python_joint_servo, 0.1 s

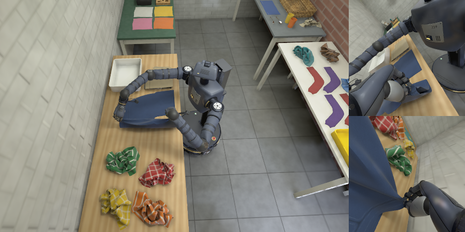R joints 98 21 -84 53 90 -57 -32, 760 -119 131, 33 -17 -93, 54 84 4, 0, tips 17 50 120, 22 61 126, 3 54 124, -12 51 122, -27 53 109. L joints 87 39 -46 102 123 -102 -32, 402 125 219, 0 0 -100, 34 94 0, 0, tips 15 -44 123, 21 -56 126, 4 -53 124, -13 -49 122, -28 -50 109. Torso joints 507. Base. Camera 747 785 1423, -25 -47 -85, -88 48 -1
right.servo_j([1.703, 0.369, -1.461, 0.920, 1.574, -1.002, -0.560])
right.gripper.move(0.000)
right.move_thumb(0.017, 0.050, 0.120)
right.move_index(0.022, 0.061, 0.126)
right.move_middle(0.003, 0.054, 0.124)
right.move_ring(-0.012, 0.051, 0.122)
right.move_little(-0.027, 0.053, 0.109)
left.servo_j([1.514, 0.673, -0.801, 1.783, 2.146, -1.778, -0.567])
left.gripper.move(0.000)
left.move_thumb(0.015, -0.044, 0.123)
left.move_index(0.021, -0.056, 0.126)
left.move_middle(0.004, -0.053, 0.124)
left.move_ring(-0.013, -0.049, 0.122)
left.move_little(-0.028, -0.050, 0.109)
torso.move(0.507)
base.move(0.000, 0.000, 0.000)

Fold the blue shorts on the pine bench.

right.servo_j([1.712, 0.419, -1.447, 0.963, 1.588, -1.027, -0.565])
right.move_thumb(0.019, 0.072, 0.107)
right.move_index(0.020, 0.037, 0.117)
right.move_middle(0.004, 0.047, 0.121)
left.servo_j([1.575, 0.622, -0.833, 1.809, 2.153, -1.724, -0.470])
left.move_thumb(0.020, -0.072, 0.106)
left.move_index(0.020, -0.034, 0.116)
left.move_middle(0.004, -0.045, 0.120)
